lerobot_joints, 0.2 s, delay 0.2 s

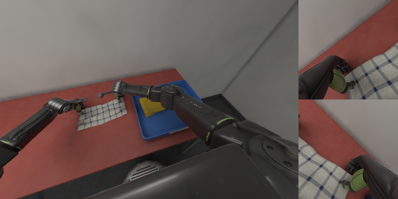R joints 66 -1 -84 51 38 -55 56, 618 53 15, -2 1 -100, 99 15 -2, 34, tips 15 22 125, 21 71 125, 4 71 125, -12 71 122, -28 73 109. L joints 51 46 -65 80 39 -54 48, 590 305 15, -1 0 -100, -99 -12 1, 35, tips 15 -21 124, 21 -72 125, 4 -72 125, -12 -71 122, -28 -73 109. Torso joints 465. Base. Camera 94 -21 608, 60 -19 -78, -30 -96 0
{"right_j1.pos": 65.7, "right_j2.pos": -0.7, "right_j3.pos": -84.4, "right_j4.pos": 50.8, "right_j5.pos": 38.0, "right_j6.pos": -54.8, "right_j7.pos": 55.7, "right_grip.pos": 35, "right_thumb_x.pos": 14.7, "right_thumb_y.pos": 21.8, "right_thumb_z.pos": 124.9, "right_index_x.pos": 21.5, "right_index_y.pos": 71.0, "right_index_z.pos": 125.4, "right_middle_x.pos": 4.1, "right_middle_y.pos": 70.7, "right_middle_z.pos": 125.1, "right_ring_x.pos": -12.2, "right_ring_y.pos": 71.1, "right_ring_z.pos": 121.9, "right_little_x.pos": -27.9, "right_little_y.pos": 72.8, "right_little_z.pos": 109.1, "left_j1.pos": 51.3, "left_j2.pos": 46.0, "left_j3.pos": -64.8, "left_j4.pos": 80.3, "left_j5.pos": 38.7, "left_j6.pos": -54.5, "left_j7.pos": 47.6, "left_grip.pos": 37, "left_thumb_x.pos": 14.7, "left_thumb_y.pos": -21.4, "left_thumb_z.pos": 124.4, "left_index_x.pos": 20.9, "left_index_y.pos": -71.7, "left_index_z.pos": 125.1, "left_middle_x.pos": 3.9, "left_middle_y.pos": -71.9, "left_middle_z.pos": 125.0, "left_ring_x.pos": -12.4, "left_ring_y.pos": -71.1, "left_ring_z.pos": 121.8, "left_little_x.pos": -27.6, "left_little_y.pos": -72.9, "left_little_z.pos": 109.0, "t1.pos": 465.4, "forward.pos": 0.0, "left.pos": 0.0, "turn_left.pos": 0.0}

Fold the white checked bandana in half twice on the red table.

{"right_j1.pos": 65.2, "right_j2.pos": 0.5, "right_j3.pos": -84.7, "right_j4.pos": 53.3, "right_j5.pos": 36.7, "right_j6.pos": -55.5, "right_j7.pos": 57.4, "right_grip.pos": 20, "right_thumb_x.pos": 15.4, "right_thumb_y.pos": 30.2, "right_thumb_z.pos": 124.7, "right_index_x.pos": 21.5, "right_index_y.pos": 63.5, "right_index_z.pos": 125.4, "right_middle_x.pos": 4.1, "right_middle_y.pos": 63.2, "right_middle_z.pos": 125.1, "right_ring_x.pos": -12.2, "right_ring_y.pos": 62.4, "right_ring_z.pos": 121.9, "right_little_x.pos": -28.0, "right_little_y.pos": 65.3, "right_little_z.pos": 109.1, "left_j1.pos": 50.4, "left_j2.pos": 46.6, "left_j3.pos": -64.8, "left_j4.pos": 81.6, "left_j5.pos": 38.1, "left_j6.pos": -54.6, "left_j7.pos": 48.4, "left_grip.pos": 25, "left_thumb_x.pos": 15.4, "left_thumb_y.pos": -27.5, "left_thumb_z.pos": 124.4, "left_index_x.pos": 20.9, "left_index_y.pos": -66.6, "left_index_z.pos": 125.1, "left_middle_x.pos": 3.9, "left_middle_y.pos": -64.2, "left_middle_z.pos": 125.0, "left_ring_x.pos": -12.4, "left_ring_y.pos": -63.6, "left_ring_z.pos": 121.8, "left_little_x.pos": -27.6, "left_little_y.pos": -65.1, "left_little_z.pos": 109.0, "t1.pos": 465.2, "forward.pos": 0.2, "left.pos": 0.0, "turn_left.pos": 0.0}
